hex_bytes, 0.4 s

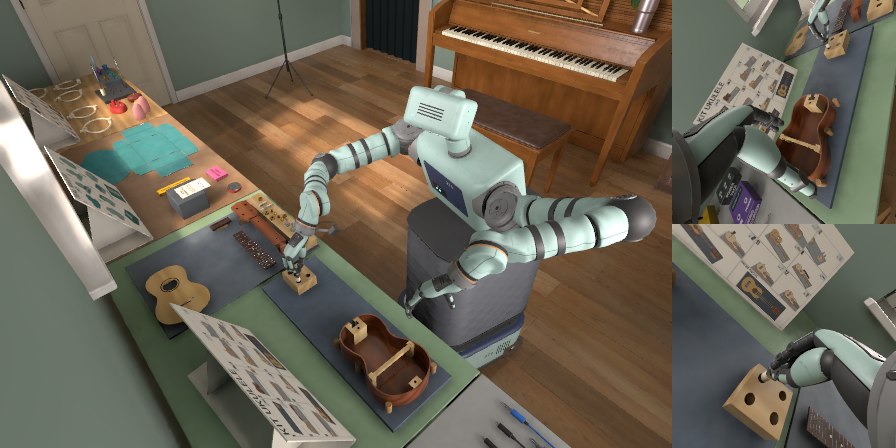R -170 905 837, 2 100 -7, -77 -3 -64, 0, tips 13 36 104, 21 45 105, 5 42 105. L 163 803 605, 0 100 0, 99 0 10, 81, tips 13 10 103, 18 -89 104, 3 -90 105. Base. Camera 1003, -4 66 75, 100 7 0

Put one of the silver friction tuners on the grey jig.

7F37F887B7FA80F801FFF800800800800800800800800800800800800800800800000800800800800800800800800800800800800
